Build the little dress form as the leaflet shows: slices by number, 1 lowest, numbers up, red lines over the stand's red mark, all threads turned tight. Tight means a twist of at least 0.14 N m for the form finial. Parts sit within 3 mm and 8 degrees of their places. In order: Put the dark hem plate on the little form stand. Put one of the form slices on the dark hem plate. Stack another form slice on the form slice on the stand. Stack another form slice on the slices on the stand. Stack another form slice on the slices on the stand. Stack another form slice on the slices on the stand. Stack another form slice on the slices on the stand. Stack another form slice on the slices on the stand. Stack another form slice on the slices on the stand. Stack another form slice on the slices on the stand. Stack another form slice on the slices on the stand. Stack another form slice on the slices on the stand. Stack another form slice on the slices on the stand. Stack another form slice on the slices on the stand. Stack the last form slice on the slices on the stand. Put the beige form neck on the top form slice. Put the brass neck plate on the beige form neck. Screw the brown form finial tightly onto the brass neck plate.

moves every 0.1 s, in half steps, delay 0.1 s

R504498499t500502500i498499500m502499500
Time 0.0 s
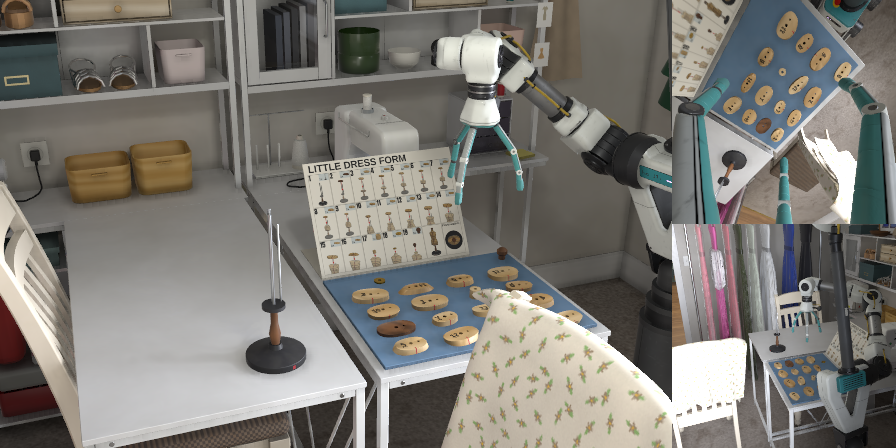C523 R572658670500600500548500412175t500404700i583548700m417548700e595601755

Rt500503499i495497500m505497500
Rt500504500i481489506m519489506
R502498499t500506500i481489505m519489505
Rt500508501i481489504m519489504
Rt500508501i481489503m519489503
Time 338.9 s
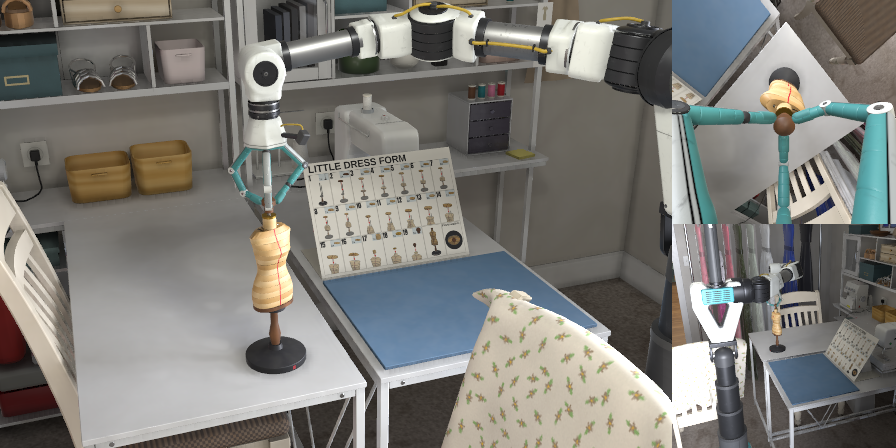C523 R462653618500600500420500441025t500482668i516510667m483509667e545568650

R503496498500378500500t500498500i502501500m499501500
R504498499500362500500
R504498499500356500500t500499499
R504498499500354500500
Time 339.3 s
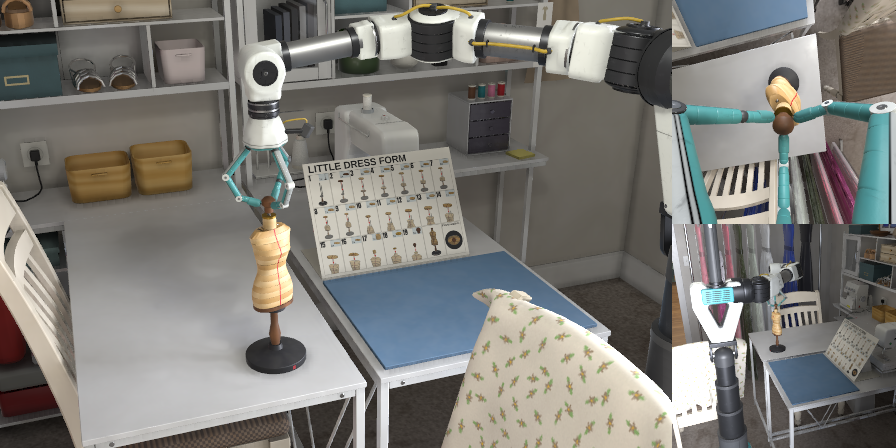C523 R461653618500600500462500408029t500479668i518511667m482510667e545569650

R504496499498354501500
R504496499498354501500i501500500
R504496499498354501500t500500501e497504495
R505496497501354502500
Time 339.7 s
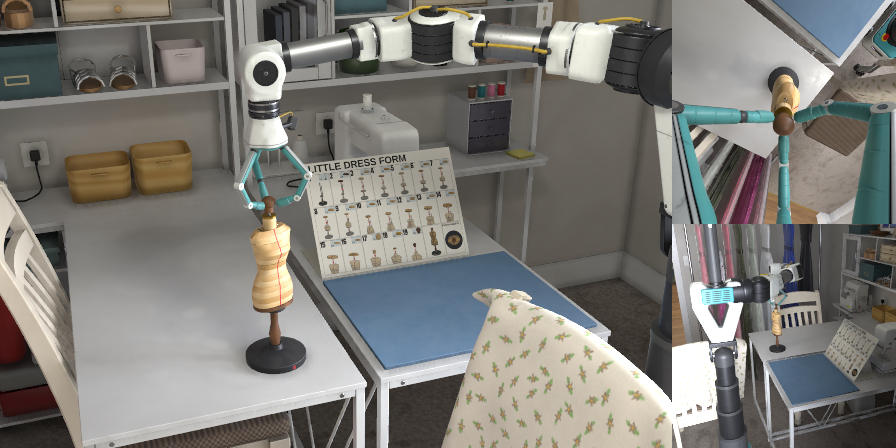C523 R462653618500600499540499408030t500479667i518511667m482510667e545570651

R503498498501354502500m499501500
R503496498501354502500
R504496499500354500500t500499500
R503496498500356500500
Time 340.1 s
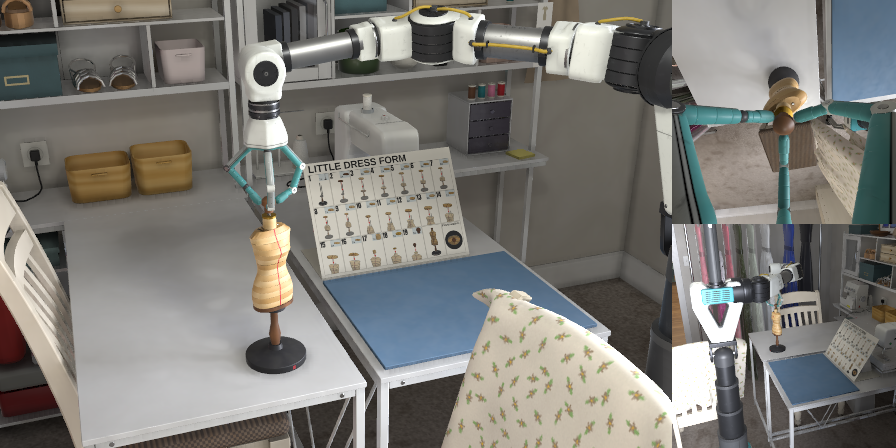C523 R462653618500600500597500475031t500479668i519511667m481511668e545570651

R503498498500356500500
R505498497500354500500
R504496499500354500500
R504496499500354500500
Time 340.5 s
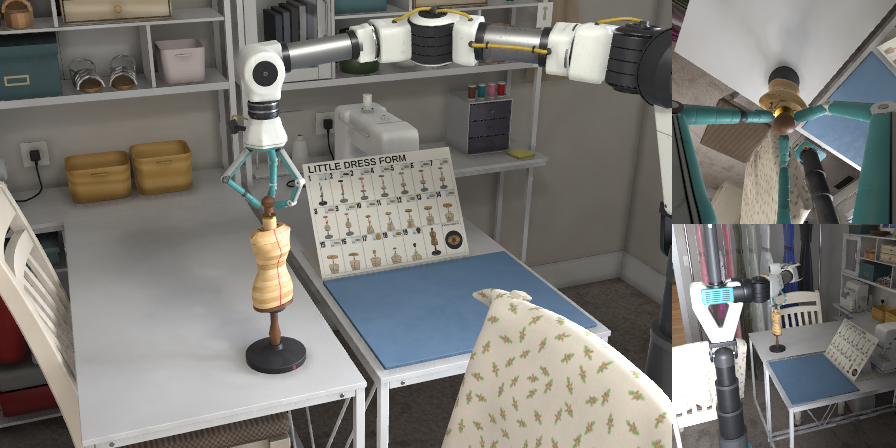C523 R462653618501600500585500552031t500478668i519511667m481511668e545571650

R504496499500354500500
R503496498498354501500e499500496
R503498498500354500500
R503496498500354500500
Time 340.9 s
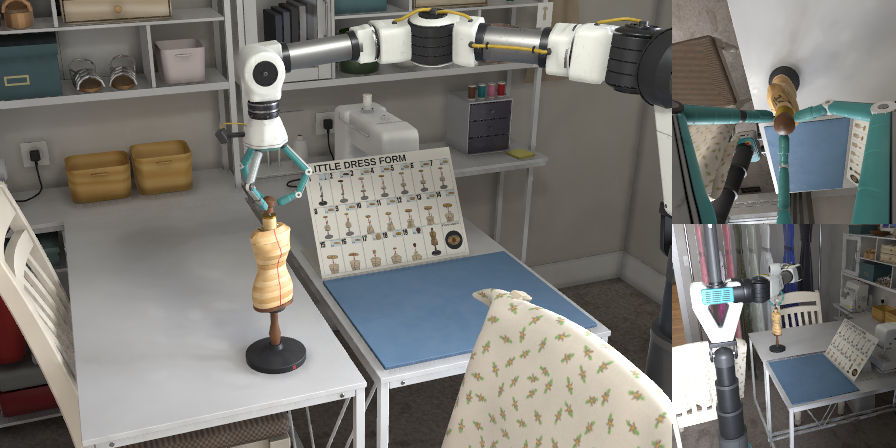C523 R462653618500600500521500598031t500478668i519511667m481511668e545572650

R505496497500354500500
R504496499500354500500
R504498499500354500500
R504496499500354500500
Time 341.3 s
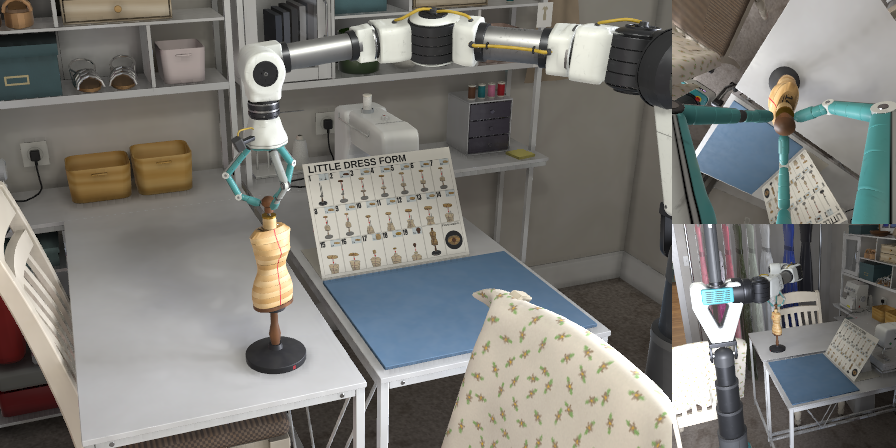C523 R462653618500600500444500583031t500478668i519511667m481511668e545571650

R503496498500354500500
R503496498500362500500
R503498498500400500500
R504498499500442500500
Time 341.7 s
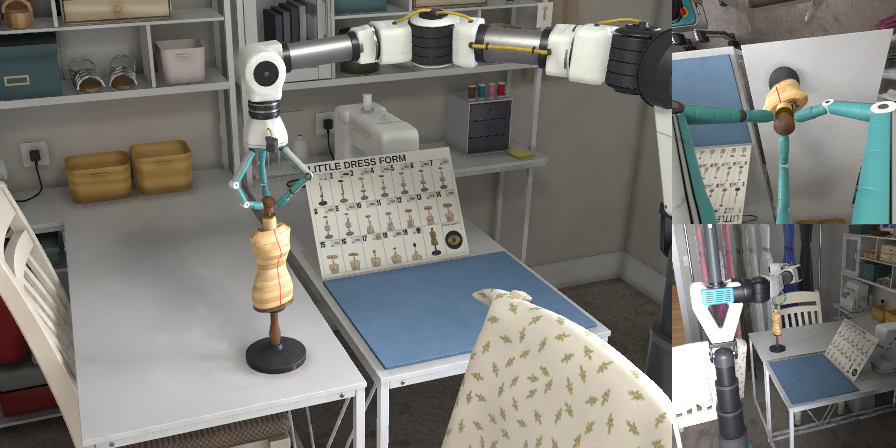C523 R462653618500600500404500527031t500478668i519511667m481511668e545572651

hold
hold
R505496497
hold
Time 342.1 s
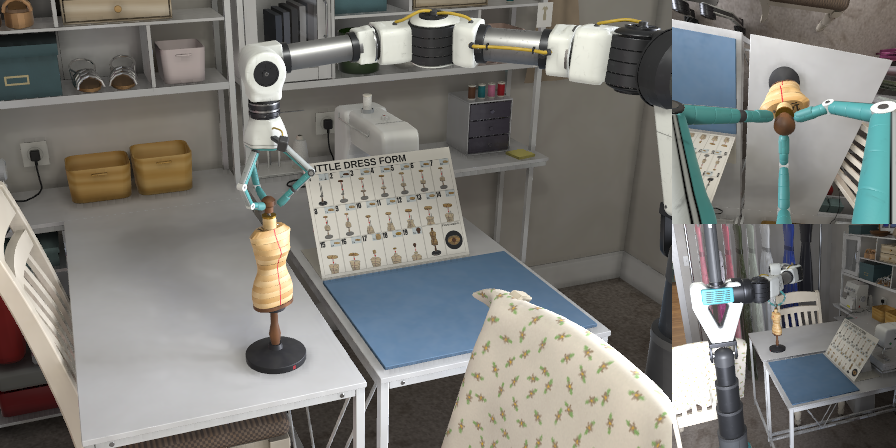C523 R462653618500600500400500502031t500478668i519511667m481511668e545573651

Rt500505500i496498500m504498500
hold
Rt500505500i496497500m504498500
Rt500501499i499499499m501499499
Rt500503498i496498498m504498498
Rt500506496i493496496m507496496
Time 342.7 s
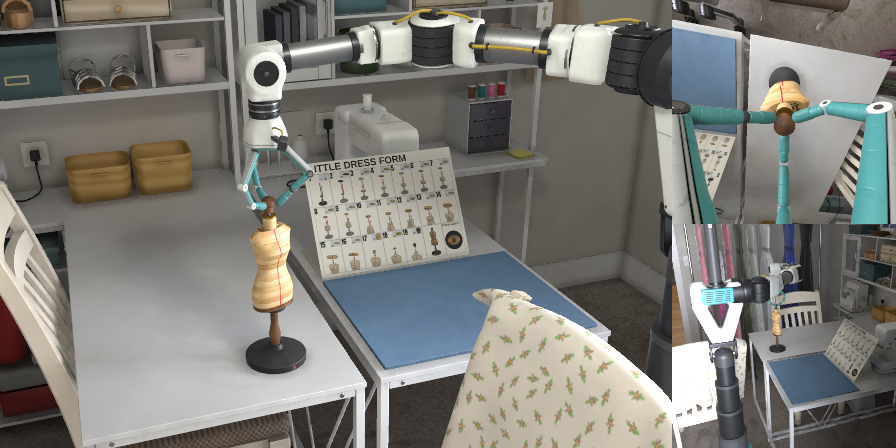C523 R462653618500600500400500502025t500482668i516509667m483510668e545572651

R503496498500524500500t500507496i492496496m508495495
R504496499500568500500
R504496499500608500500
R504496499500634500500e497498492
R504496499500642500500t500505497
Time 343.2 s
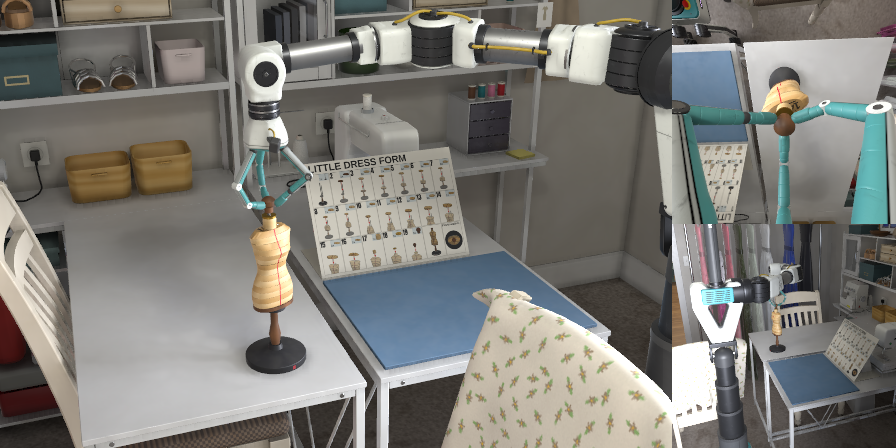C523 R462653618500600500404500530023t500483667i516509667m484510667e545573651

R504496499500646500500
R504496499501646502500
R504496499501646502500
R504496499501646502500
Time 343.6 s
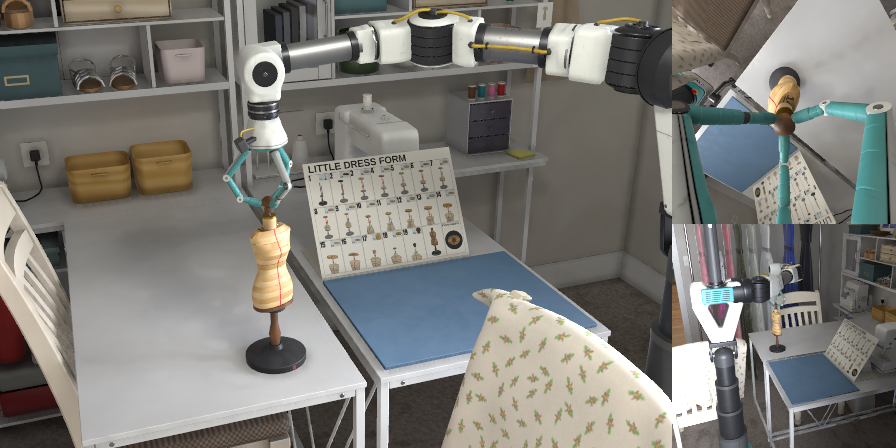C523 R462653618501600500454500589023t500483667i516509667m484510667e545572650

R504496499500646500500
R506496498500646500500
R506496498500646500500e498498494
R506496498500646500500
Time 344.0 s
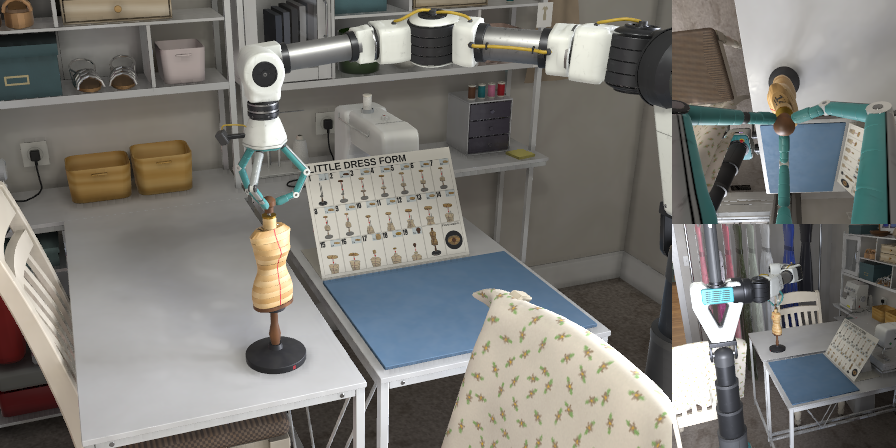C523 R461653618501600500532500595023t500483667i516508667m484509667e545572650

R506496498501646502500
R506496498501646502500
R506496498501646502500
R506496498500646500500
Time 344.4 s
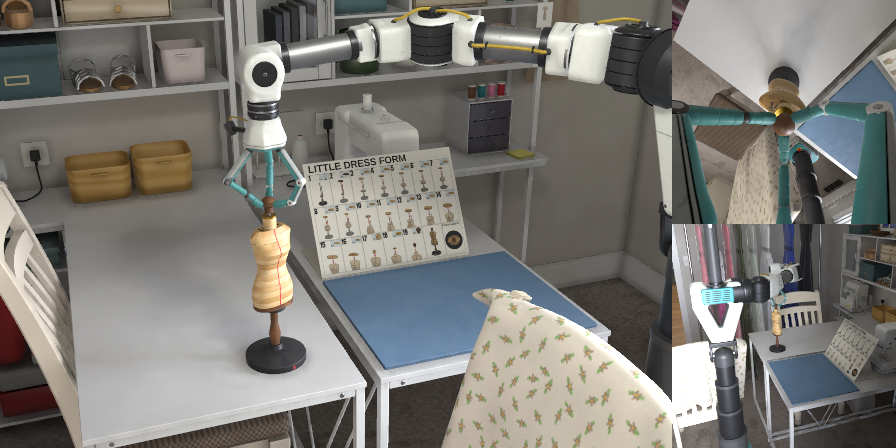C523 R461653618500600500591500542023t500482667i516508667m484509667e545571650

R505496497500646500500
R505496497500646500500
R505496497501646502500e499496496
R505496497501646502500t500506498i492498496m506496497
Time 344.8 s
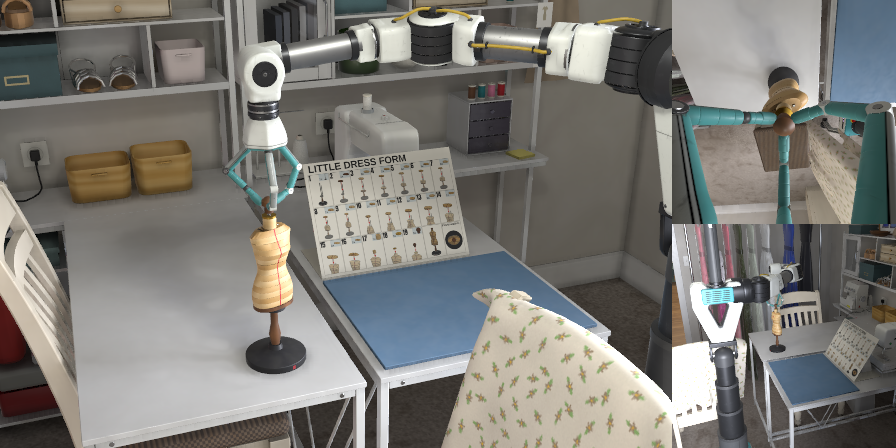C523 R461653618501600500593499464023t500482667i516508667m484509667e545571650

R505496497500646500500
R505496497500646500500
R505496497500646500500
R505496497500646500500
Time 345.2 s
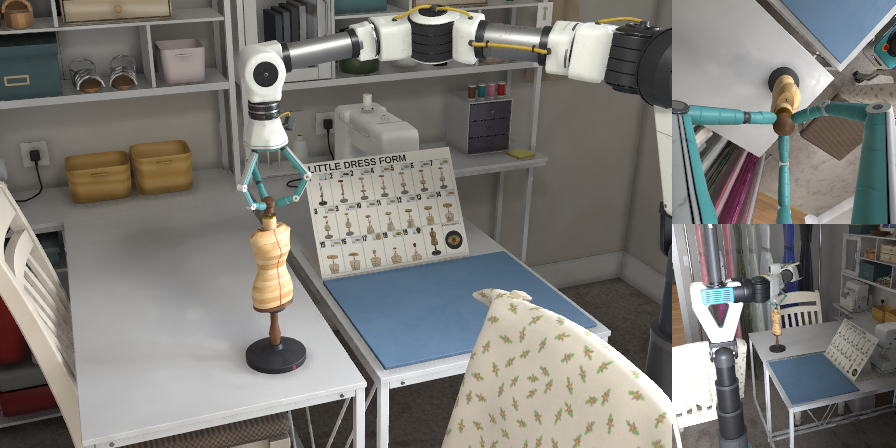C523 R462653618500600500539500408023t500483667i515509667m484509667e545570650

R505496497500646500500
R505496497500646500500
R505496497500646500500
R503496498500622500500
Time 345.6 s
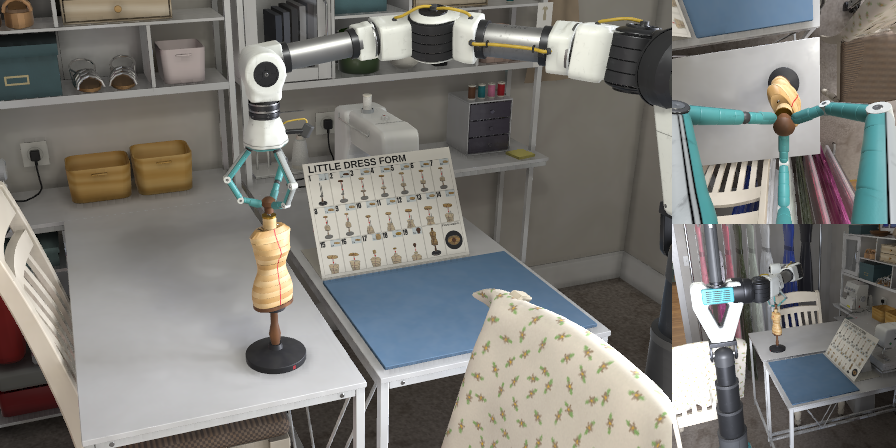C523 R462653618500600500460500408023t500483667i515509667m484509667e545570651

R503496498500580500500
hold
hold
hold
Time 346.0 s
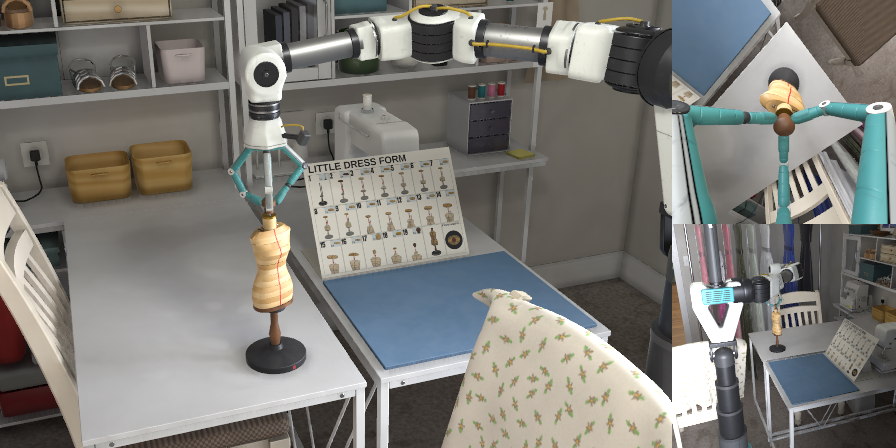C523 R462653618500600500420500440023t500483667i515509667m483509667e545570651

hold
Rt500504498i494498497m506497498
R503496498501492502500t500501499i498499499m502499499
R503496498501454502500t500499500i501500500m499500500e496498493
R503496498500412500500t500499500i501501500m499501500
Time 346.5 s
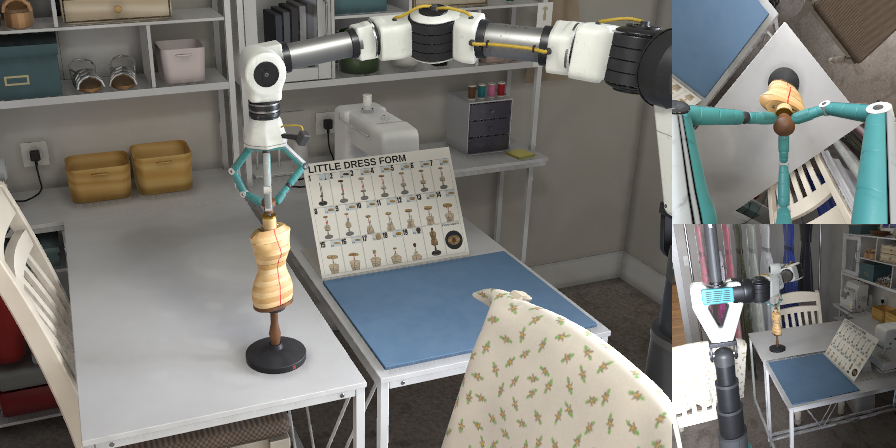C523 R462653618500600500418500443023t500483667i515509667m483509667e545570651

R503496498500378500500t500498500i502501500m499501500
R504498499500362500500m499501500
R504498499501356502500
R504498499501354502500
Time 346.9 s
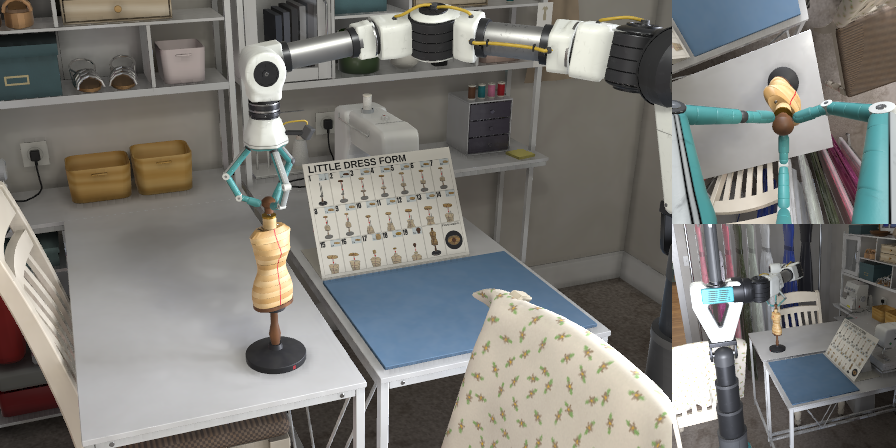C523 R462653618500600500452500412028t500480667i517510667m482510667e545569651

R503496498500354500500t500499500
R504496499502354499500
R503496498500354500500i501500500
R504498499501354502500
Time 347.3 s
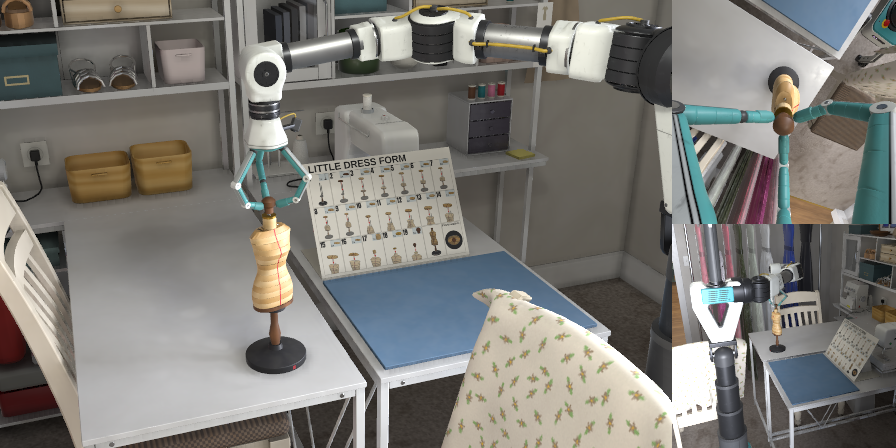C523 R462653618500600499540500408030t500479667i518510667m481510667e545570651

R504498499500354500500i501501500
R504496499501354502500e496504493
R503496498500354500500
R503496498500354500500
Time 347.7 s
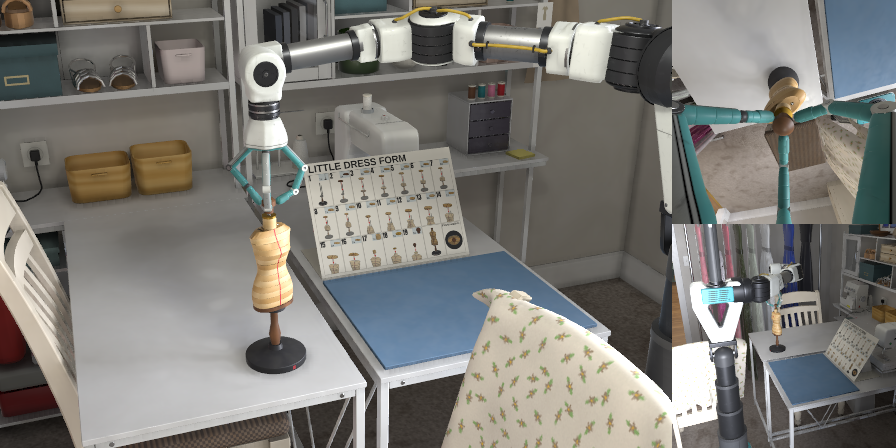C523 R462653618500600500590500456030t500479667i519511667m481510667e545571651

R503496498500354500500
R504496499500354500500
R504496499498354501500
R504496499498354501500
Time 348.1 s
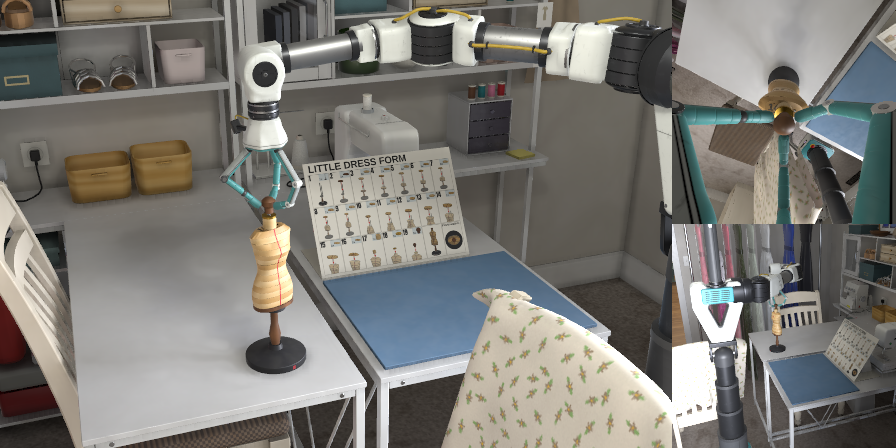C523 R462653618501600500594499534031t500479667i519511667m481510667e545571650

R506496498500354500500
R505498497500354500500e497502492
R505498497500354500500
R503498498500354500500
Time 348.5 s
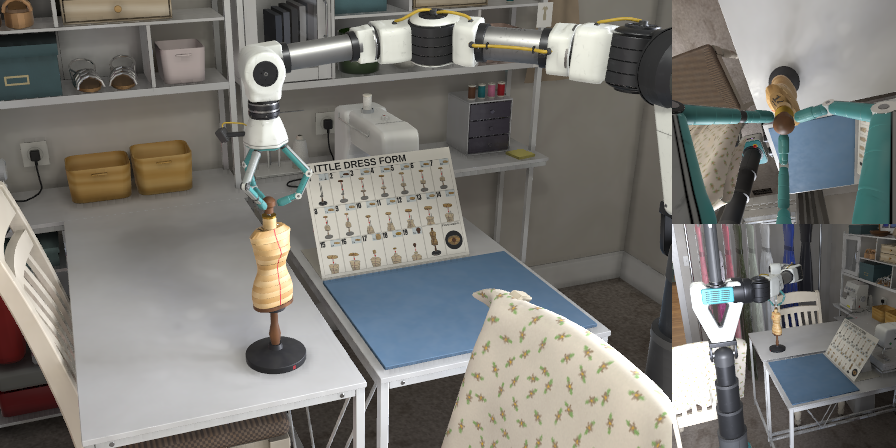C523 R462653618501600500531500595031t500479667i519511667m481510667e545572651

R503496498500354500500
R504496499500354500500
R504496499500354500500
R504496499500354500500
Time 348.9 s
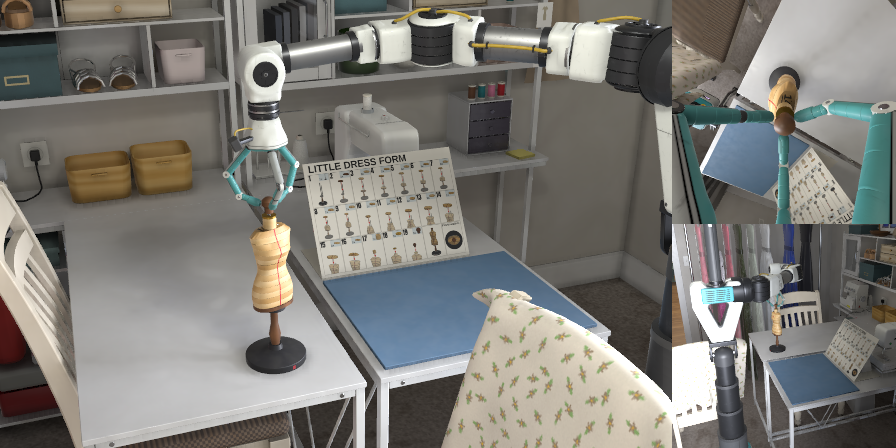C523 R462653618500600500452500588031t500479667i519511667m481510667e545572650

R503496498498354501500
R503496498500360500500
R503498498500398500500
R503496498500442500500
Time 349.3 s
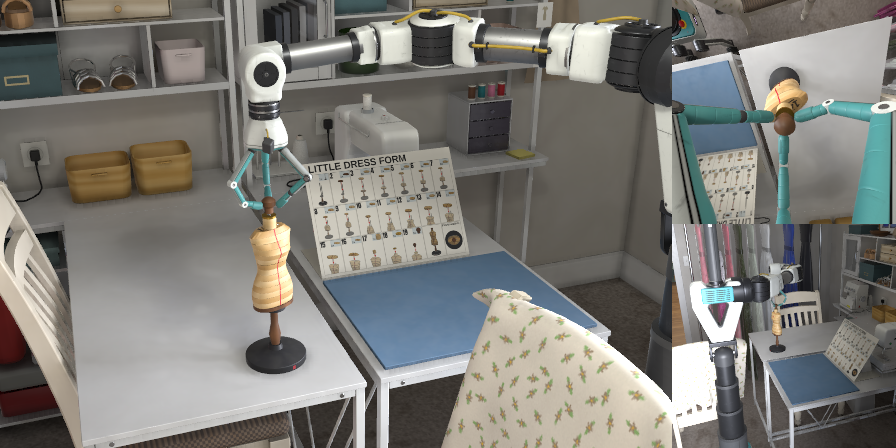C523 R462653618500600500404500527031t500479667i519511667m481510667e545573651

hold
hold
hold
hold
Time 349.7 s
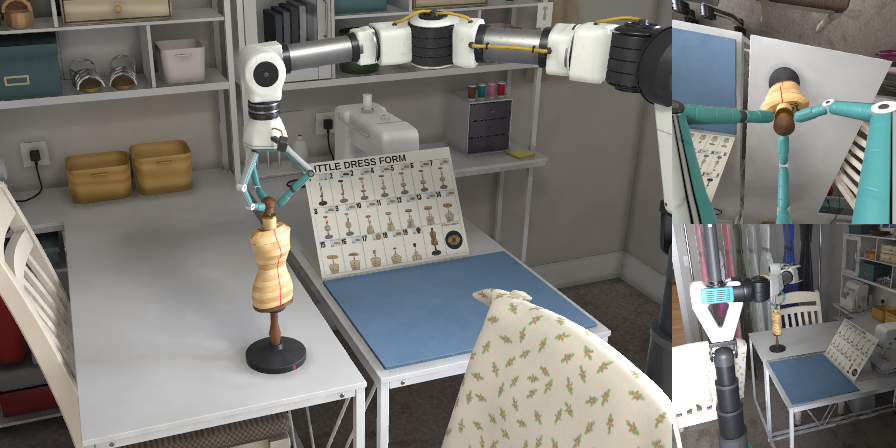C523 R462653618500600500400500502031t500479667i519511667m481510667e545573651

Rt500505500i496497500m504498500
hold
Rt500505500i496498500m504498500
Rt500501499i499499499m502499499
Rt500503498i496498498m505497497
Rt500506496i493496496m508496495
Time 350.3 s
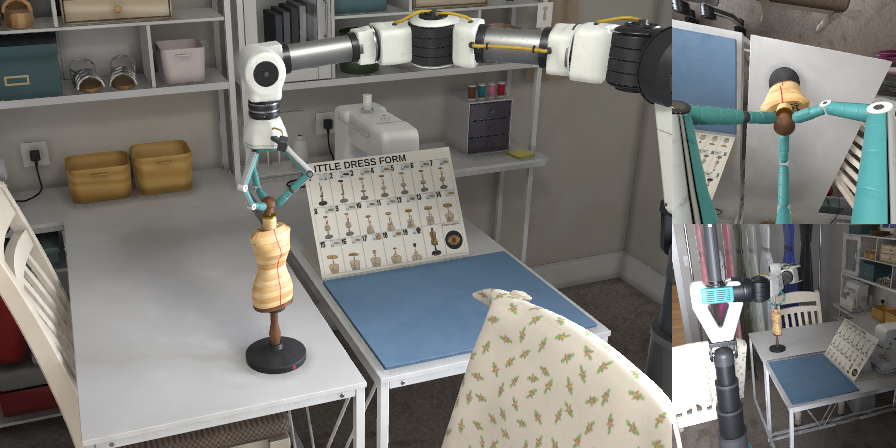C523 R462653618500600500400500502025t500482668i516510668m483510668e545573651

hold
Rm507496496
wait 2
R503496498500524500500
R503496498500566500500
R503496498500608500500
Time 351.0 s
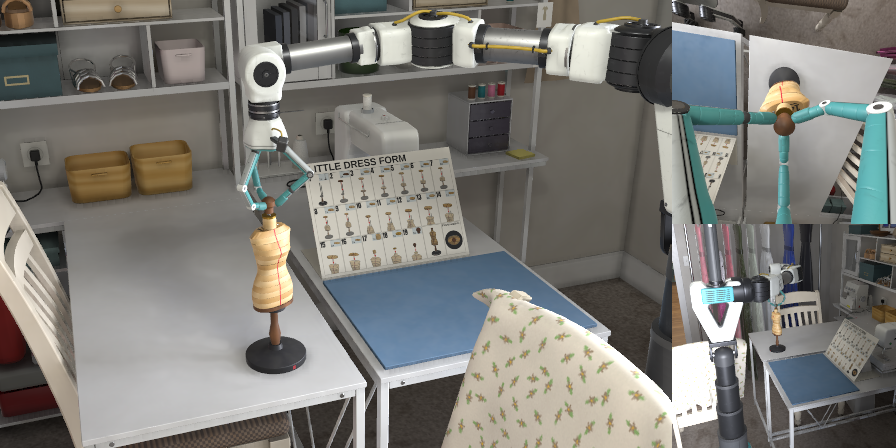C523 R462653618500600500400500508023t500483667i516509667m484509667e545573651

R503496498500632500500
R504496499500642500500
R504496499500644500500
R504496499500646500500
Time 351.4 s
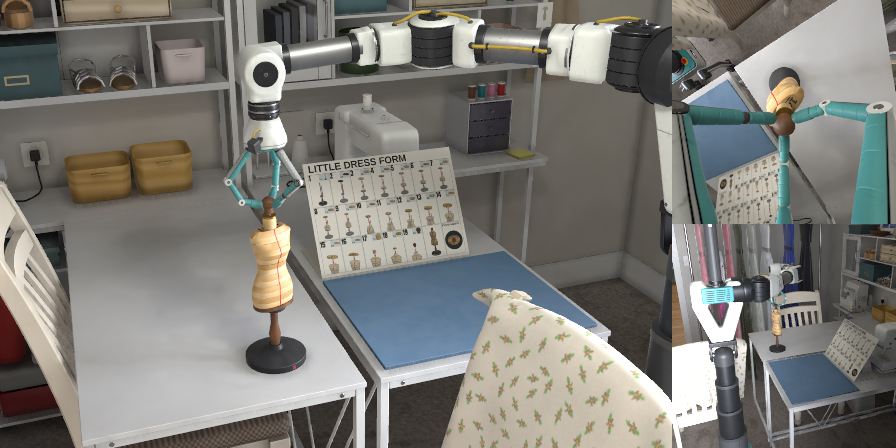C523 R462653618500600500422500563023t500483667i516509667m484509667e545573651

R504496499502646499500
R504496499502646499500
R506496498500646500500
R506496498501646502500
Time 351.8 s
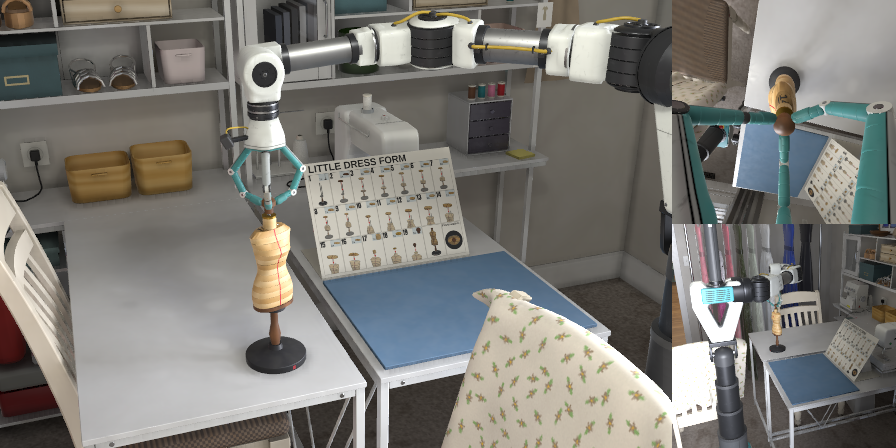C523 R461653618501600500501500600023t500483667i516509667m484510667e545573650

R506496498501646502500
R506496498500646500500i492498496m506495497
R506496498500646500500
R506496498500646500500
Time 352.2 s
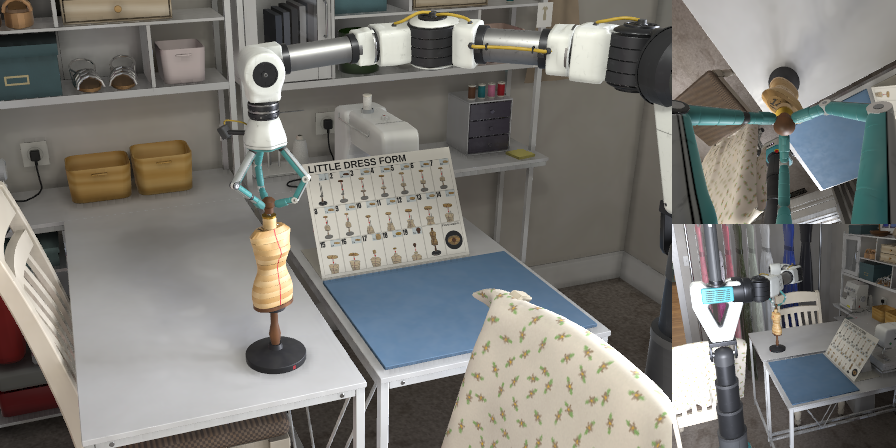C523 R461653618500600500573500568023t500483667i516509667m484509667e545573651

R506496498500646500500
R506496498500646500500
R506496498500648500500
R505496497500648500500
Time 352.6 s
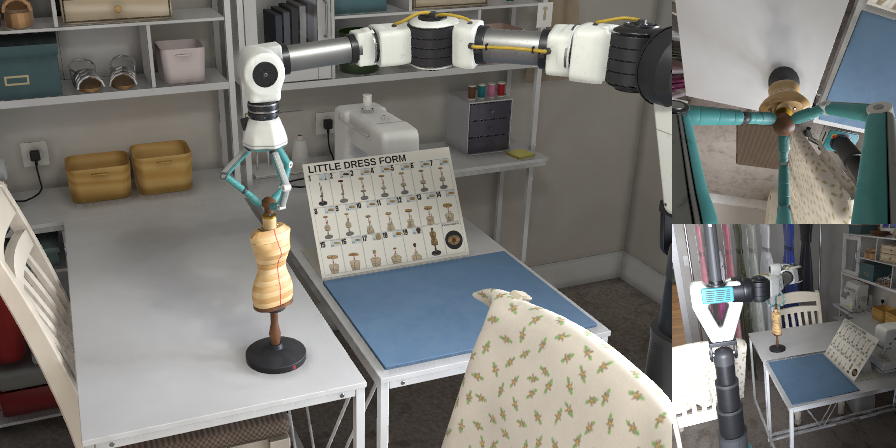C523 R461653618500600500600500495023t500483667i516509666m484509667e545573651

R505496497500646500500
R505496497500646500500
R505496497500646500500
R505496497500646500500
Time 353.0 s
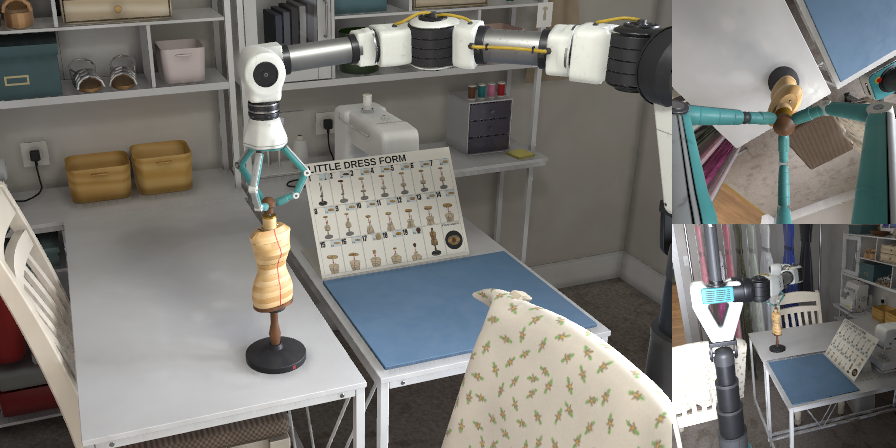C523 R461653618500600499565499424023t500483667i515509666m484509667e545574651

R505496497502646499500
R505496497502646499500
R505496497502646499500
R505496497501646502500
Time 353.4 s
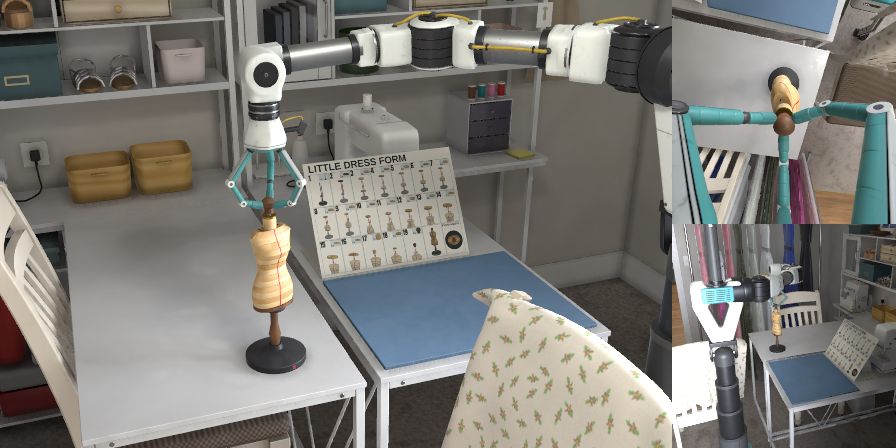C523 R462653618500600500490500401023t500483667i515509666m484509667e545574651

R505496497501646502500
R505496497500622500500
R503496498500580500500
hold
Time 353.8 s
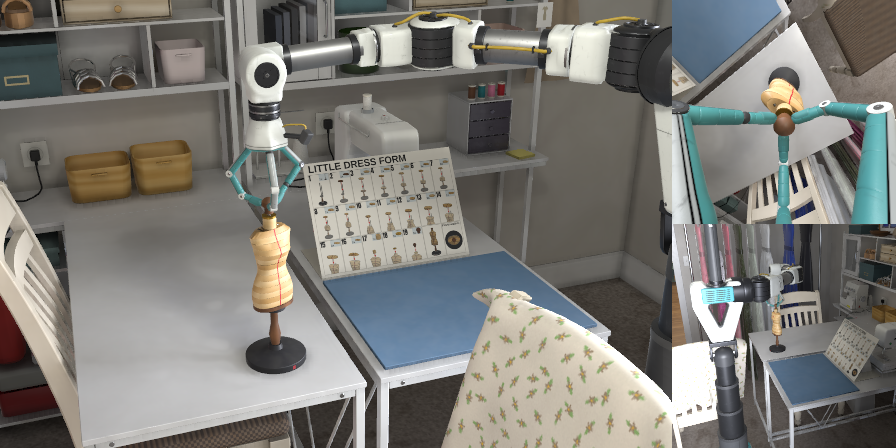C523 R462653618500600500429500429023t500483667i515509666m484509667e545574651

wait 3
Rt500504498i495498498m505496497
Rt500501499i498499499m502499499
Rt500499500i501500500m500501500
Rt500499500i501501500m499501500
Rt500498500i501501500m499501500
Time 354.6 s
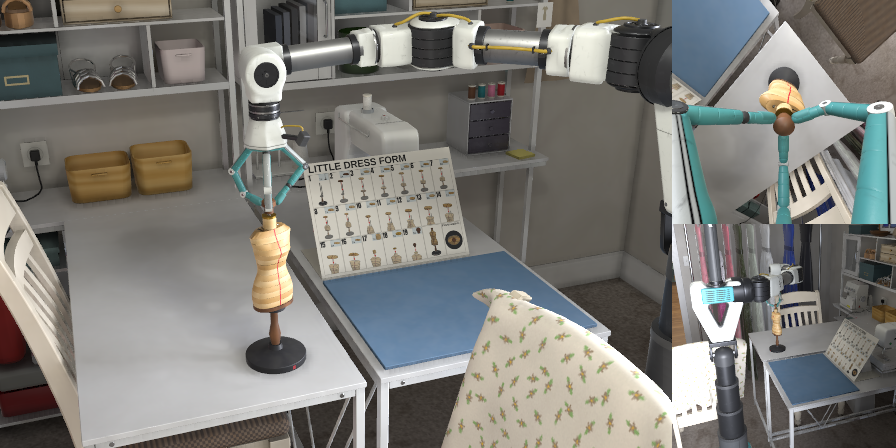C523 R462653618500600500418500442026t500481667i517509667m483510667e545574651

Ri501501500m499501500
R504498499500494500500
R504498499500456500500
R504498499500412500500t500499500i501501500
R504496499500376500500
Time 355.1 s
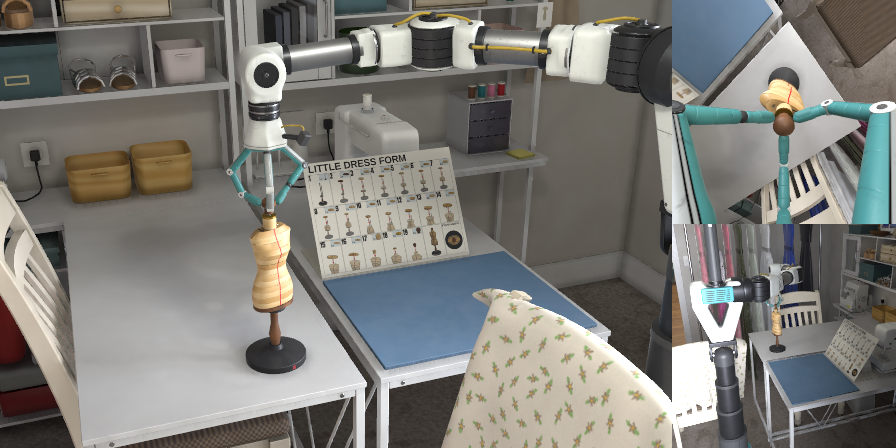C523 R462654618500600500422500438029t500480667i518510667m482511667e545574651

R503496498500362500500t500499501
R505496497500356500500i501500501
R505498497500354500500
R506498498500354500500
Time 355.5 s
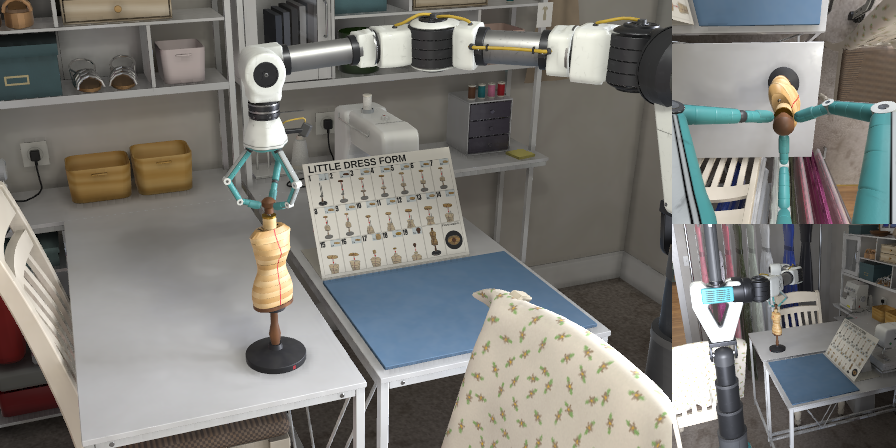C523 R462653618500600500481500402030t500478668i519511667m482511667e545574651

R504498499500354500500
R504496499500354500500
R503496498499354503500
R503496498499354503500
